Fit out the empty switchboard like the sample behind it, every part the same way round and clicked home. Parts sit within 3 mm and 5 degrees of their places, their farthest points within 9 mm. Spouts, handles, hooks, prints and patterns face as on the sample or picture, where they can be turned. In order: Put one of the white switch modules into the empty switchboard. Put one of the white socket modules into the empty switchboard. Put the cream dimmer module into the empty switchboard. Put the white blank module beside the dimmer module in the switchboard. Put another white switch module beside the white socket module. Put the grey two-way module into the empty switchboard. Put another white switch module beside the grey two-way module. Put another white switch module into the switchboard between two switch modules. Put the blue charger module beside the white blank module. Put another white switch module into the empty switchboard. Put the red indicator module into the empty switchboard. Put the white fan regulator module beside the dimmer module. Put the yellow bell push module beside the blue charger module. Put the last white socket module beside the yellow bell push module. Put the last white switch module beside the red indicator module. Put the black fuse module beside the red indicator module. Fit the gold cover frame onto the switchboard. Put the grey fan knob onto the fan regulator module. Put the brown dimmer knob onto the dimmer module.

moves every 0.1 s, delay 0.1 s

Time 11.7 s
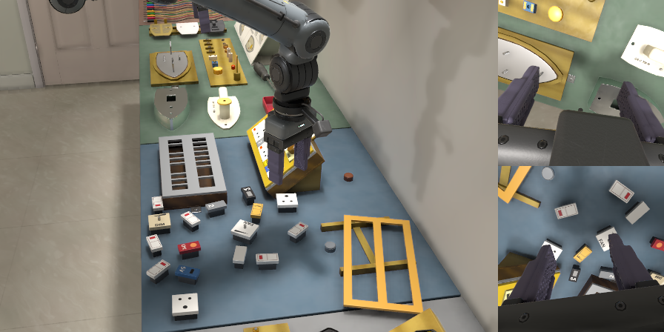C533 R524653485500600500430500428062e474544449 L466643676508599515528512405094e378607637

B501491523
B501494516
B500496509
hold
hold
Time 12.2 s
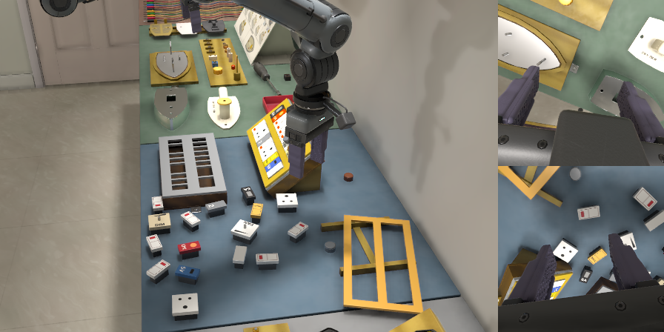C533 R532653490500600500436500423062e485544450 L459643676507599516536512407094e375607631

hold
hold
hold
R500501500 L500501500
R500505500e500505500 L500505500e500505500
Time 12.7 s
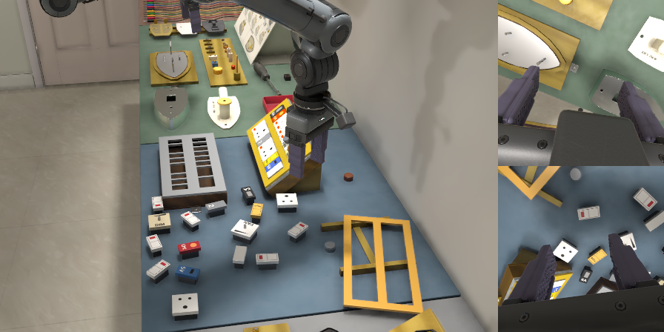C533 R532653490500600500436500423062e485544450 L459643676507599516536512407094e375607631

R500513500e500513500 L500513500e500514500
R499521500e500520500 L500520500e500520500
R500525500e501523501 L500525500e499521500
R500525500e501523501 L500525500e499520500
R500522500e500521500 L500522500e499520500
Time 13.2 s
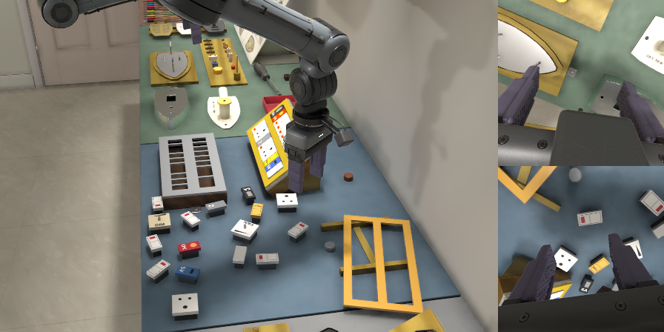C533 R532664490500600500436500423062e485552451 L459653676506599516536512407094e375615631

R500519500e500520500 L500519500e500520500
R500515500e499518499 L500515500e501520500
R500508499e498512498 L500508500e502516500
hold
hold
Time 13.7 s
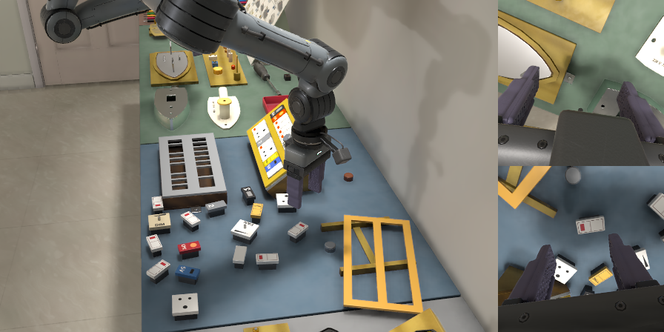C533 R532671490500600500436500423062e485562450 L459661676507599516536512407094e375626631

hold
hold
R500496500
R499493500
R497506497500501500500
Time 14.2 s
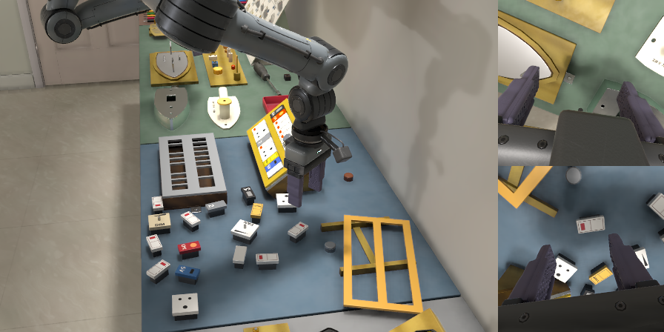C533 R532670490500600500436500423062e485562450 L459661676507599516536512407094e375626631

R494523494
R492529495500501500500
R494526496500501500500
R497519497500501500500
R499511498
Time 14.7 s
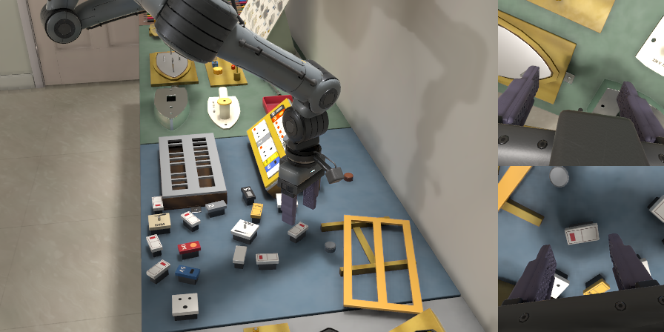C533 R529681488499600500435500424062e484566451 L459661676507599516536512407094e375626631

R499505499
hold
hold
R500506500
R500512500
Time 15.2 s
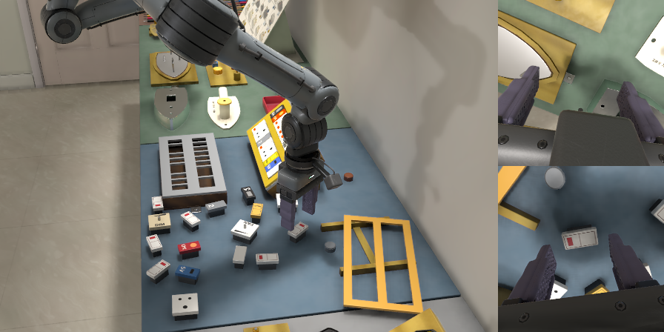C533 R529684487500600500435500424062e484567451 L459661676507599516536512407094e375626631

R500515500
R500515500
R500511500
R500506500
hold
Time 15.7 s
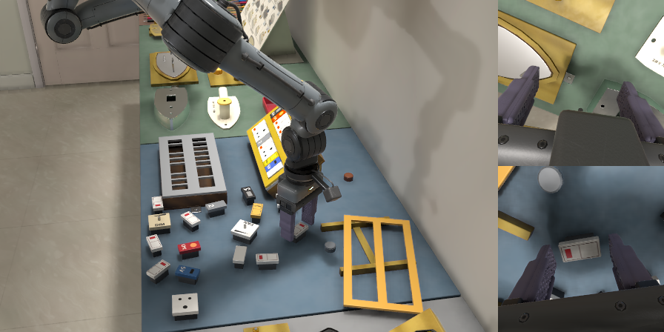C533 R529691488499600500435500424062e486571454 L459661676507599516536512407094e375626631

hold
R500500499500500500469
hold
R500500500
hold
hold
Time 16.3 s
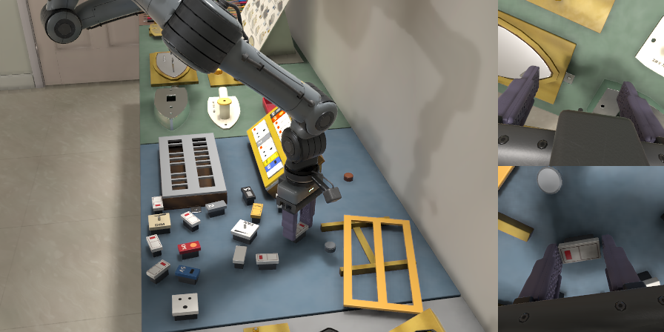C533 R529691487499600500435500424044e486571454 L459661676507599516536512407094e375626631

hold
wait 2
R500493500
R498487502500499500500
R490484510500491500500
R480483520500482500500
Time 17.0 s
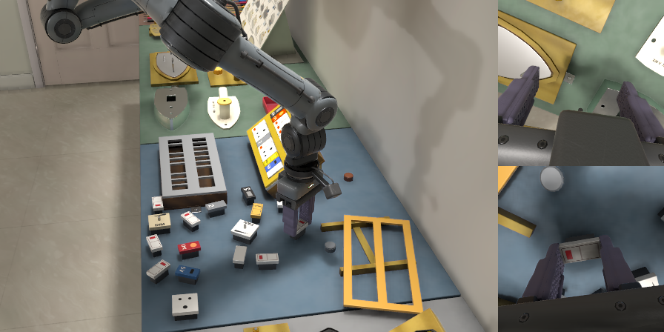C533 R529688488500600500435500424043e485569453 L459661676507599516536512407094e375626631

R472484527500473500500
R468487530500466500500e501491498
R469490530500463500500e503495501
R471492530501461500500e504499503
R472494529500460501500
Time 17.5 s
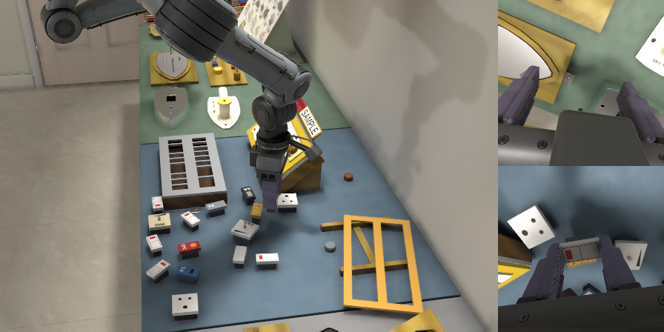C533 R514680502500600500484500401043e484565451 L459661676507599516536512407094e375625631

R473495528500460500500
R474496529500460500500
R475497528500461500500
R475498529500461501500
R475499529501460501500
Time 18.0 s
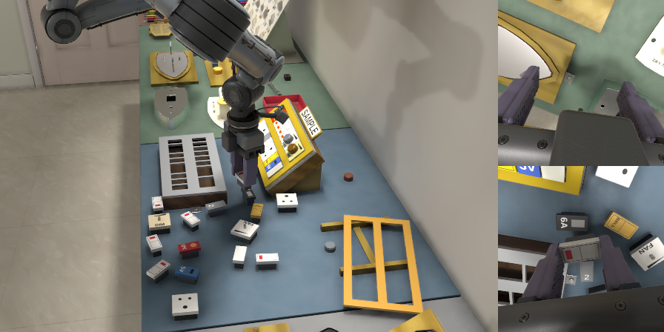C533 R499677518500600500558500418043e489568456 L459661676507599516536512407094e375626631

R474499530501460500500e517507524
R473499531500461500500e520508530
R474500532500463500500e520511534
R474501532500467500500
R477501527500473500500
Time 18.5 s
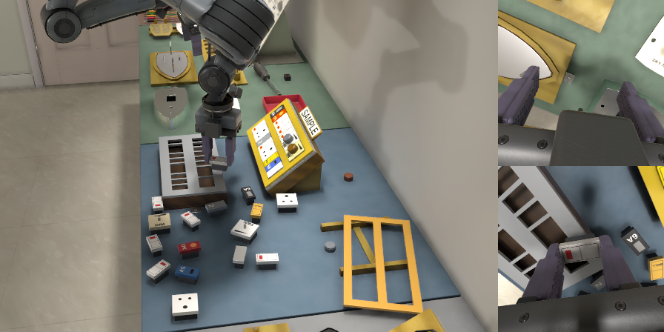C533 R484677535500600500598500481043e499573470 L459661676507599516536512407094e375625631

R481501522500479500500
R487502515500487500500
R492503509500494500500
R497502504500498500500
hold
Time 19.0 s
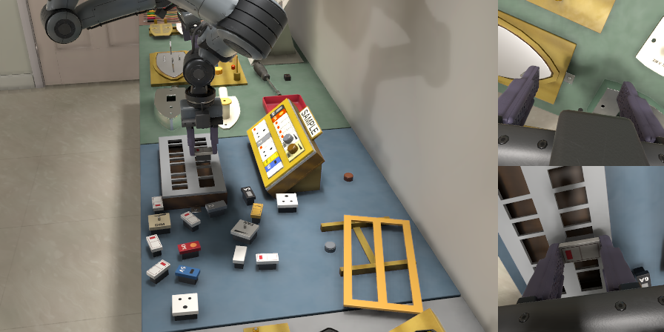C533 R475678546500600500599500516043e504578484 L459661676507599516536512407094e375626631

hold
R500503500
R500506501500499500500
R500508501
R500508500
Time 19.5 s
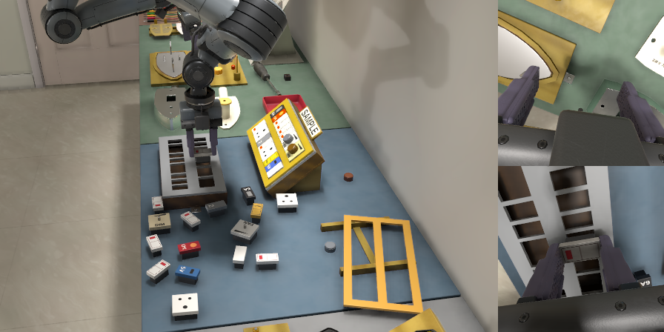C533 R475679546500600500599500517043e504579485 L459661676507599516536512407094e375626631

R500509499
R500511500
R500511500
R499510500
R499508500
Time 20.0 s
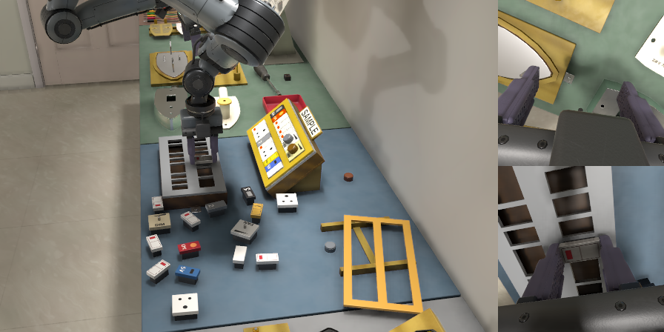C533 R475685546500600500599500517043e503581485 L459661676507599516536512407094e375626631

R499507500
hold
hold
R499504500
R499502500501500500510
hold
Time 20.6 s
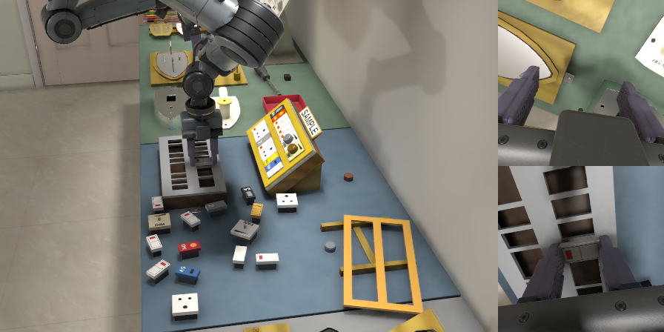C533 R475686546500600500599500517043e503582486 L459661676507599516536512407094e375626631

hold
hold
R500500500
hold
hold
R500495500
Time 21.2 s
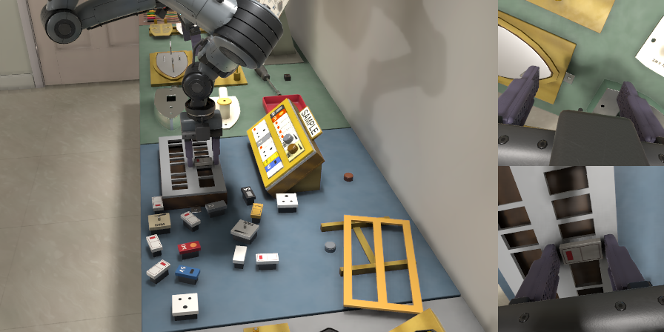C533 R475686546500600501599500517053e503582485 L459661676507599516536512407094e375626631

R502489499500500500512
R508483491500501500500
R515480482
R525485470499502500500
R534493460499503500500
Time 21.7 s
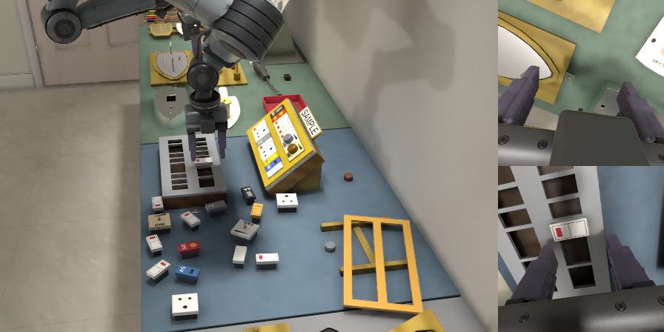C533 R480678541500600501599500516064e503577479 L459661676507599516536512407094e375626631

R538498456500504501500
R539500457500504500500e481478464
R542502460500503500500e485481474
R545504466500503500500
R547507477500504500500
